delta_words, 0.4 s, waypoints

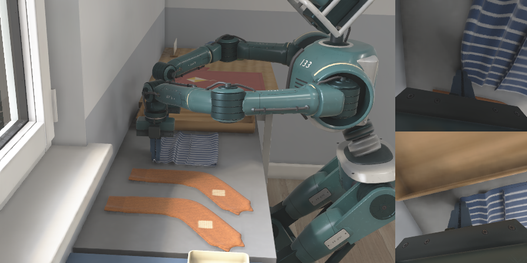R -97 684 1725, 0 100 1, 100 0 -5, 2. L -110 684 1516, 0 100 1, 100 0 -4, 2. Base. Camera 1461, 1 37 93, 100 -3 0

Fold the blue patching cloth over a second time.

R right 46 up 58 near 3 tipleft 8 close 2 L right 46 up 58 near 3 tipaway 1 tipleft 8 close 2 B500500500
